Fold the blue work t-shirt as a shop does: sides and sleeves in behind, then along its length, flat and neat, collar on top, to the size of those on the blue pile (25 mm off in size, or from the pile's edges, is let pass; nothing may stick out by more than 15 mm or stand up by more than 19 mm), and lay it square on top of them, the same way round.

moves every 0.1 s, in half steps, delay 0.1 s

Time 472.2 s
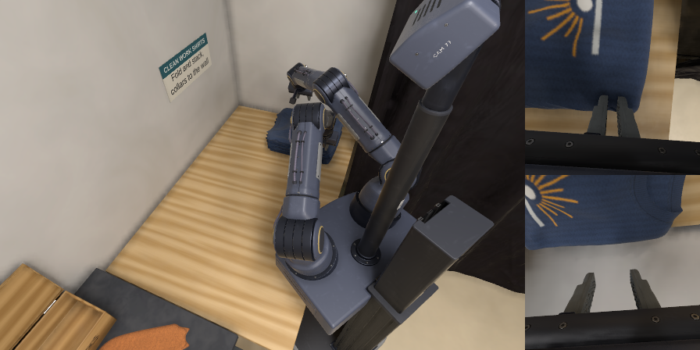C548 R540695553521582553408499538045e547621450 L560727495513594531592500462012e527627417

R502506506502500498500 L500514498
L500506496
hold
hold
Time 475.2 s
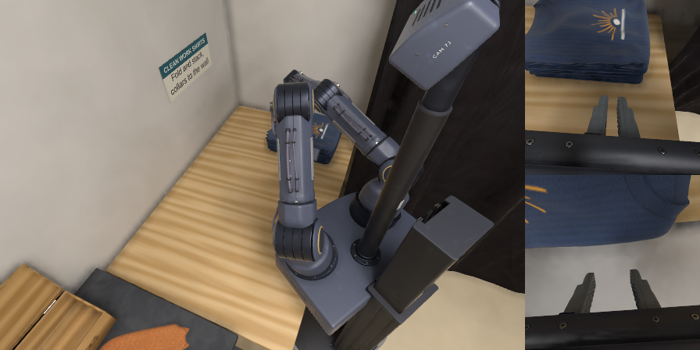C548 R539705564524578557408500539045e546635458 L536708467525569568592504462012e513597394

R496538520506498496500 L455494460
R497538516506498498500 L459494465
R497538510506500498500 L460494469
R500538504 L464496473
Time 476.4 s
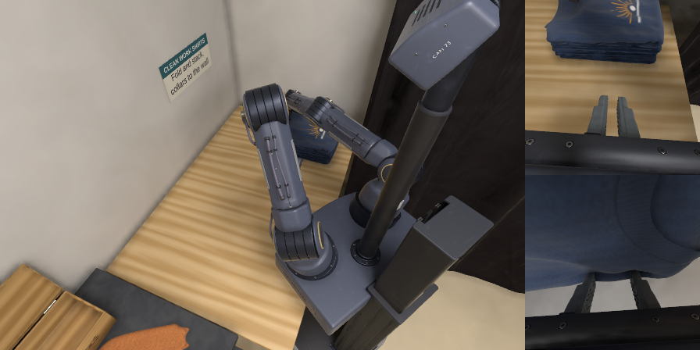C548 R537727569526574562408500538045e544654463 L519706454524569568592505462012e497593384

R502508498
hold
hold
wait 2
R502496498
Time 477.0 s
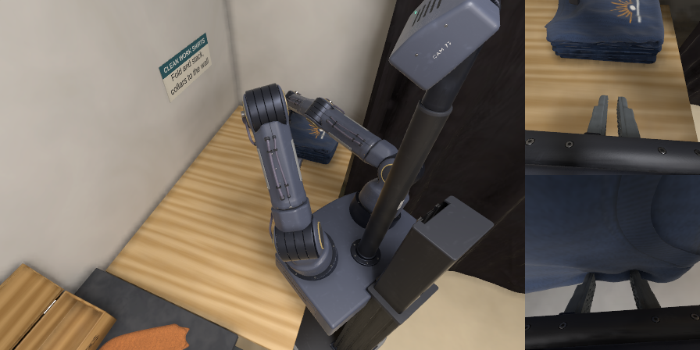C548 R537729569526574562408500538045e544655463 L519706454524569568592505462012e497593384

R502488496
R502478496
R502468498
R502462498
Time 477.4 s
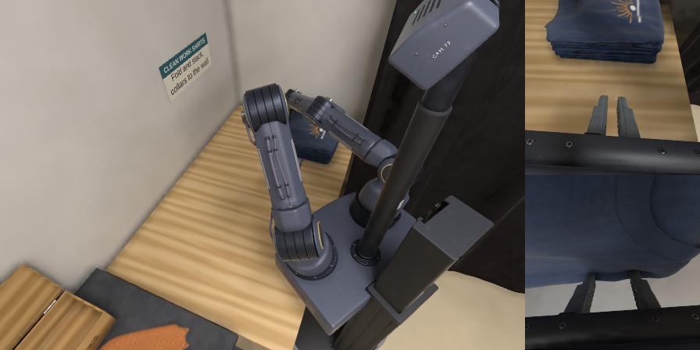C548 R537727569526574562408500538045e544653463 L519706454524569568592505462012e497593384

R500460498
R504466494e496482494
R515470491
R533478483498500500500
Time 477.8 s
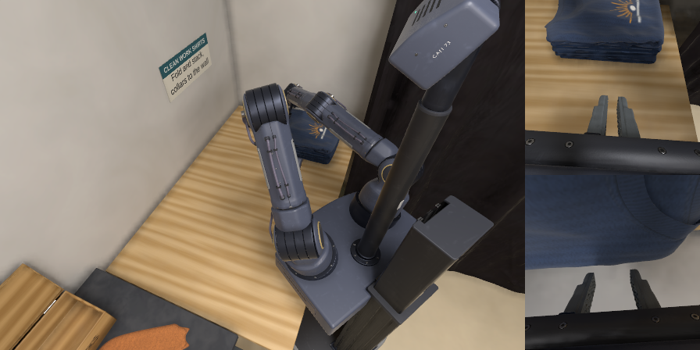C548 R538719569526574562408500538045e544648462 L519706454524569568592505462012e497593384

R550482474
R561490471498500502500
R563496471498500502500
R563504471
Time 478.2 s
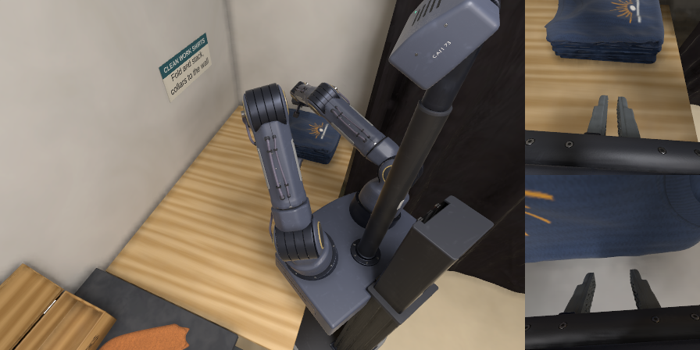C548 R548716564525576561408500538045e545638459 L519706454524569568592505462012e497593384

R558510473498500500500
R544516479
R525520488498500500500
R511528493
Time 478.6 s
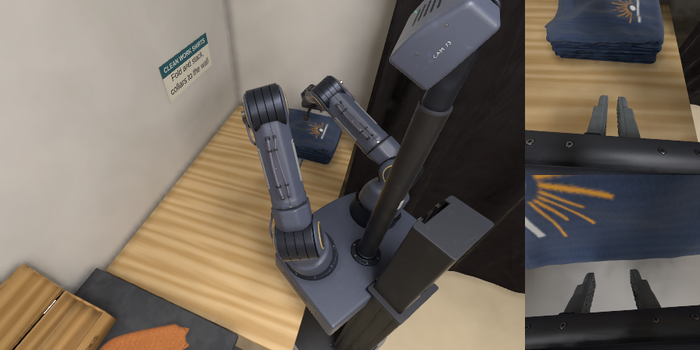C548 R559719560525576560408500538045e548632458 L519706454524569568592505462012e497593384

R504534496
R500534498
R498530498
R500524498
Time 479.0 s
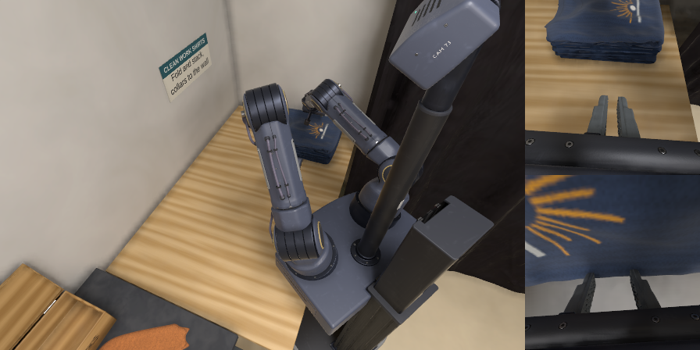C548 R559726560525577559408500538045e547636460 L519706454524569568592505462012e497593384

R500516498
R500508498
hold
hold
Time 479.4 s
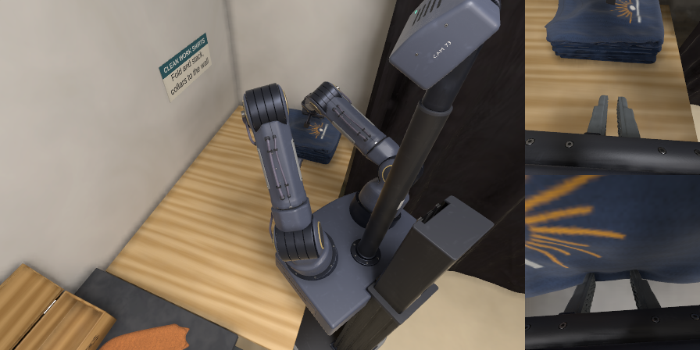C548 R559729560525576560408500538045e547638461 L519706454524569568592505462012e497593384

R502496498
R502490498e498498498
R500480496e498492496
R500472496e502486496
R500464498e506480496
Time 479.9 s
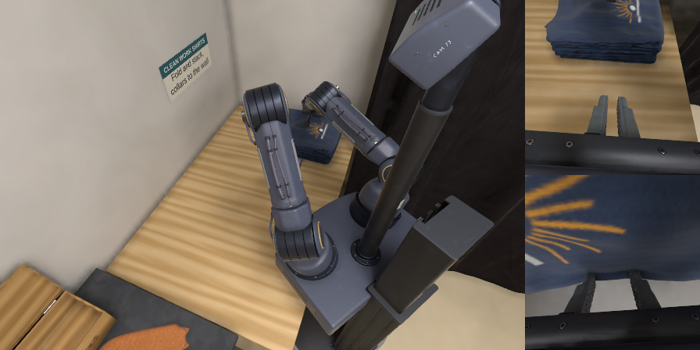C548 R560728560525576559408500538045e546637460 L519706454524569568592505462012e497593384

R500462498e506478494
R500466496e504480494
R498472494498500502500e504482494
R495476482496500502500e503478490
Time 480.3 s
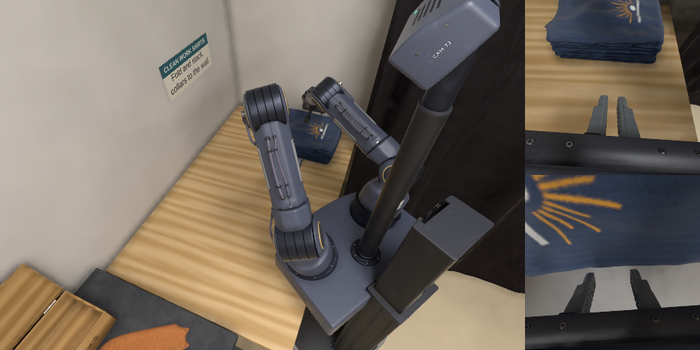C548 R559720559525577559408500538045e547633458 L519706454524569568592505462012e497593384

R489478465496500502500
R482480446496500502500
R479484434496500502500
R478488428494500502500
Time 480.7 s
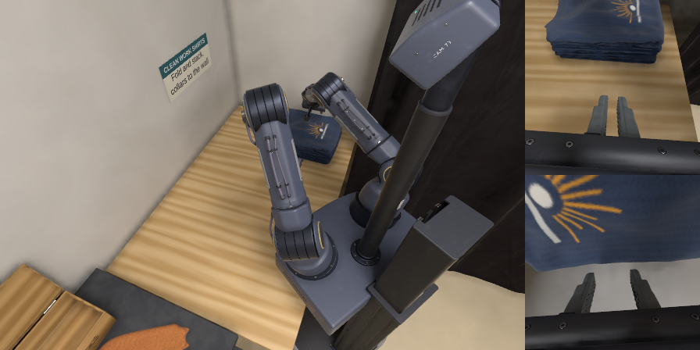C548 R558717555524578557408500538045e547626454 L519706454524569568592505462012e497593384

R478492426494502502500
R478498426494502504500
R478504426494500504500
R478508426494500502500
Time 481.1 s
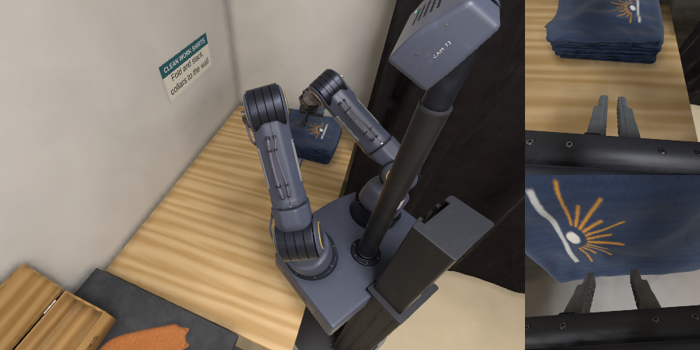C548 R553715538523581554408500539045e544619445 L519706454524569568592505462012e497593384

R478510430494500502500
R481514442494500502500
R486516455494500502500
R492520471496500502500
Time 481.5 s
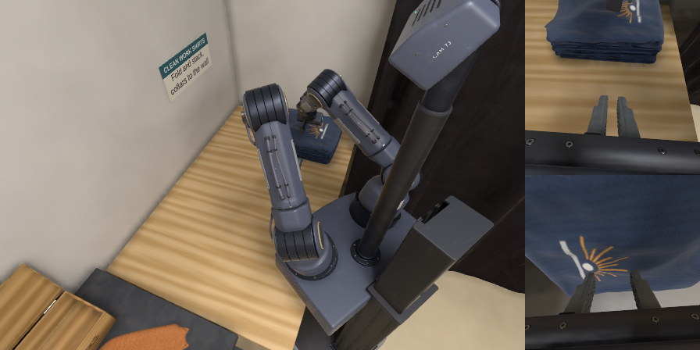C548 R549717526521583551408500538045e541615437 L519706454524569568592505462012e497593384

R497522486
R500528496
R502532498e485526511
R500532498e485526509
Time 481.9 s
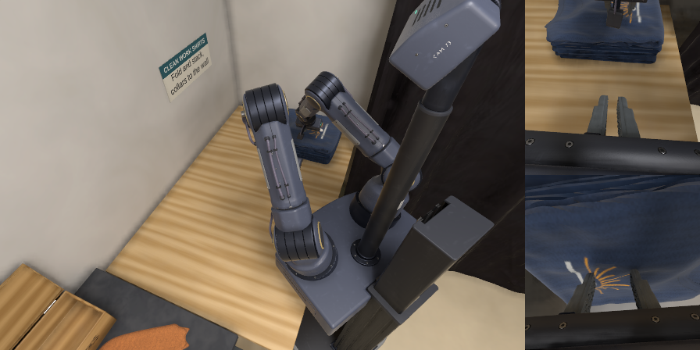C548 R547722521521585549408500538045e539617436 L519706454524569568592505462012e497593384

R500528498e489524509
R500522498e493518509
R502514498e495512508
Re498508504
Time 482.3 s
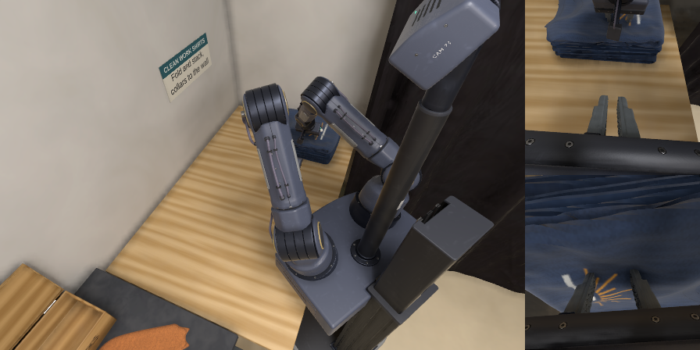C548 R547728521521585549408500538045e537621438 L519706454524569568592505462012e497593384

R502504498
hold
hold
hold
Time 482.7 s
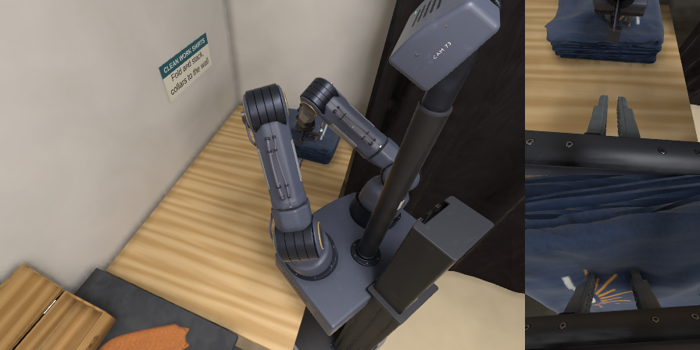C548 R547729521520585549408500538045e536622438 L519706454524569568592505462012e497593384

R502494498
R502486498
R502474498
R500464498
R500452498
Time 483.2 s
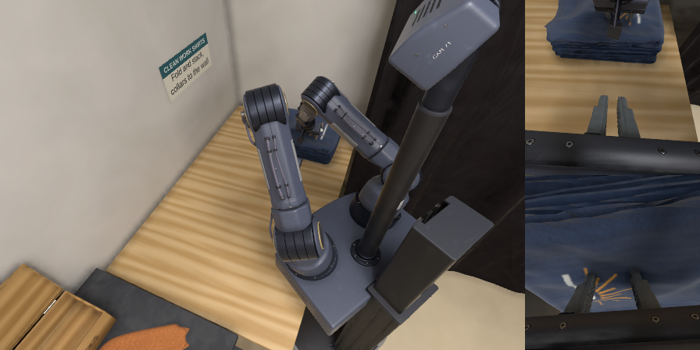C548 R547726521520585549408500538045e537620437 L519706454524569568592505462012e496593384

R502446498
R500438502498500502500
R498436504498500504500
R497434512498500504500e531466494
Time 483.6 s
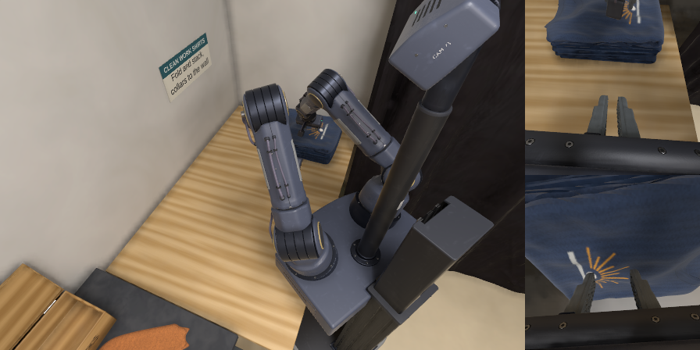C548 R547716521520585549408500538045e542613435 L519706454524569568592505462012e497593384

R497432516498500504500e528470496
R494434522498500504500e530474502
R494436526498500506500e529480508
R494440530e527486512
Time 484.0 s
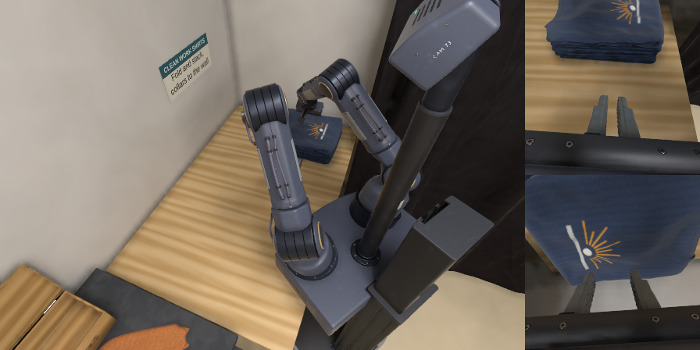C548 R546702524517587547408498538045e549606434 L519706454524569568592505462012e497593384

R494448528498500504500e523492514
R494456526498500504500
R494464522
R497472518500500502500
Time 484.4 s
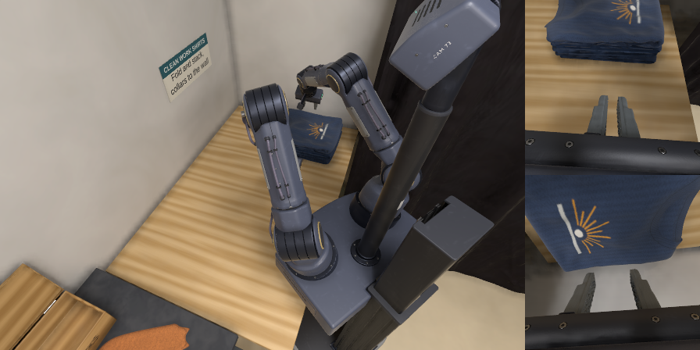C548 R544691530515588545408496538045e554603436 L519706454524569568592505462012e497593384

R497480510
R500490504
hold
hold
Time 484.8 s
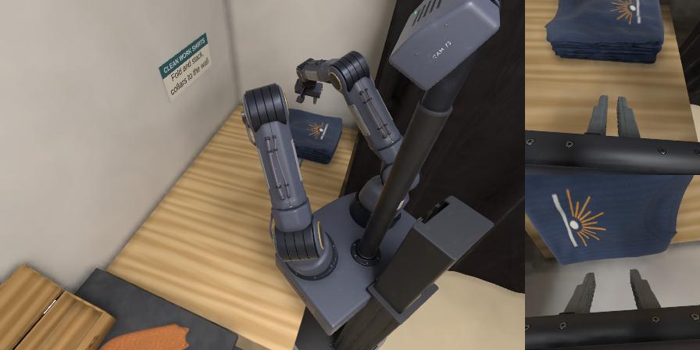C548 R544687533514588545408495538045e555603438 L519706454524569568592505462012e497593384

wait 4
R502500498
hold
hold
hold
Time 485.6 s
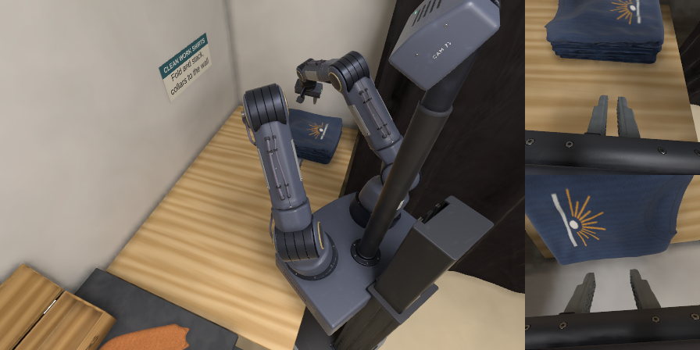C548 R544687533514588545408495538045e555603438 L519706454524569568592505462012e497593384

R498494494500500500540 L498498496498500502540
R497492488500500500540 L496496494498500502540
R498486480502500500540 L495492490496500502540
R496484472504500498540 L493490485494500504540
R493480465504500498540 L491486481494500504540
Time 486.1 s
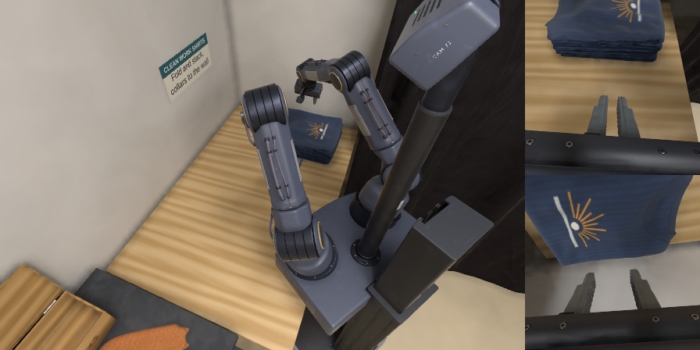C548 R543686532514588545408495538045e555602436 L518706453524571567592505462012e496593383

R493476459504500498540 L492486479492500503540
R492474455504500498536 L488486477490500503540
R492472453504502498500 L486484477488500505540
R490472453504502498500 L486484475488500505540
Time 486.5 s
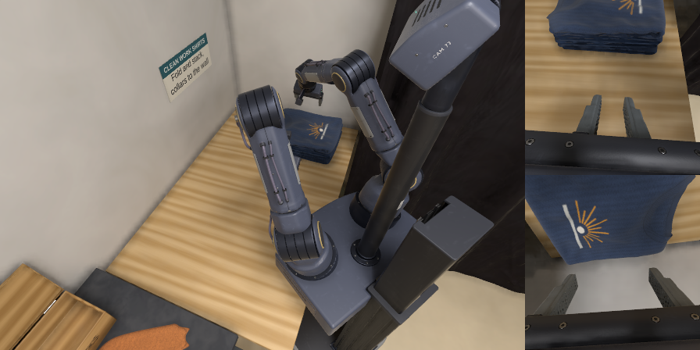C548 R542682524515586548408495538101e555598428 L516703450522575562592505462036e493590376

R492472453504500496500e492486449 L486484477490498505540
R492474455504500496500 L488486477490498505540
R491476457504500498500 L490486479490500505540
R495480465504500498500 L491488481492500503530
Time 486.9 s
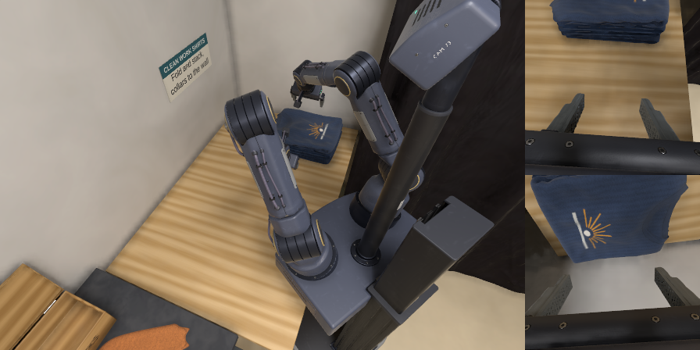C548 R540676514516584551408495538109e555594417 L513700445518581556592505462080e488588368

R496482470 L491488485494500504500
R498486478502502498500 L495492488494500502500
R497490484 L499494492496500502500
hold
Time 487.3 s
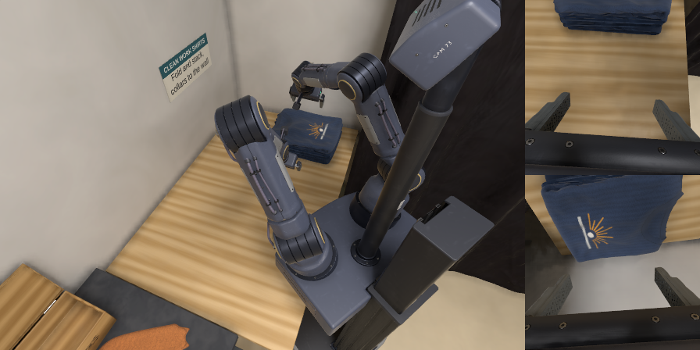C548 R539673508517583553408495538109e555592410 L511698442517584552592505462110e484588364

L502498498
hold
hold
hold
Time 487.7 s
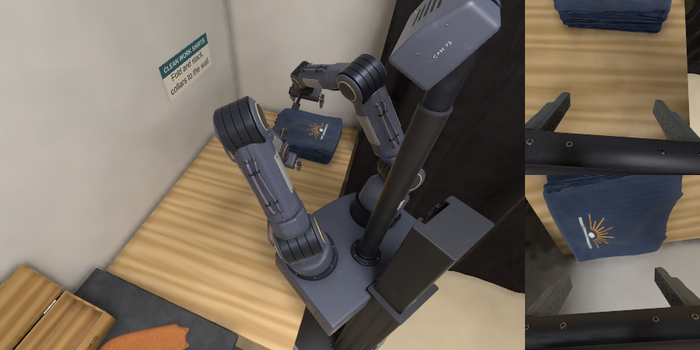C548 R538672507518583553408495539109e555592409 L511697441516585551592505462110e484588363

hold
hold
L504498500
hold
L502500498
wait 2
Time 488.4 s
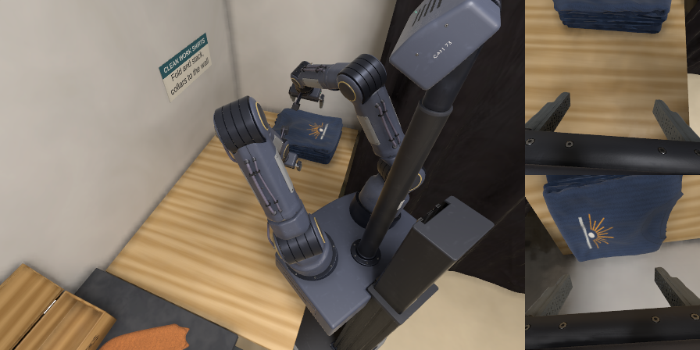C548 R538672507518583553408495539109e555592409 L511697441516585551592505461110e484588363

hold
hold
hold
hold
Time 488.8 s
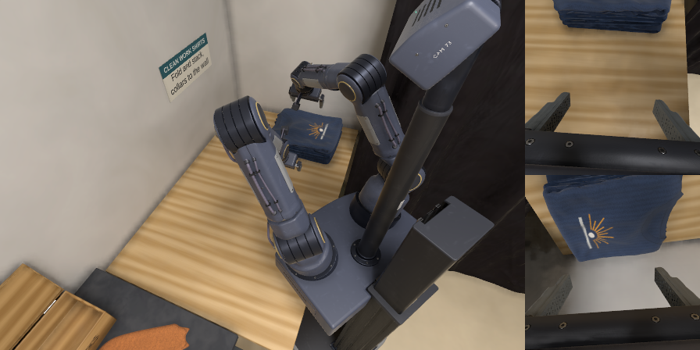C548 R538672507518583553408495539109e555592409 L511697441516585551592505461110e484588363

hold
hold
hold
hold
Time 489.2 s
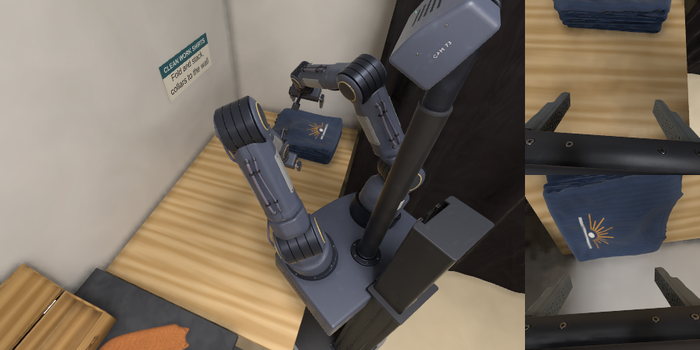C548 R538672507518583553408495539109e555592409 L511697441516585551592505461110e484588363

done
